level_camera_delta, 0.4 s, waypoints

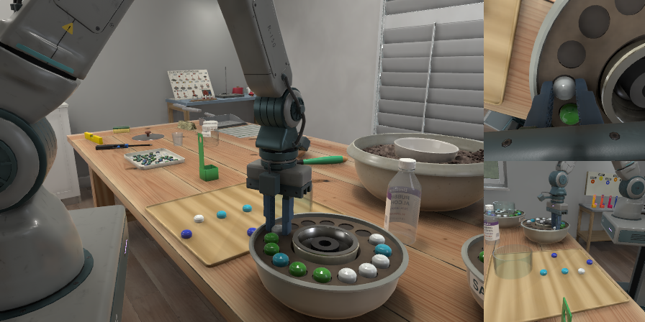R 62 302 621, 0 100 0, 84 0 -54, 23. Camera 398, -1 27 96, 100 2 0

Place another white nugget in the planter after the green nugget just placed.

R500500500500500500515
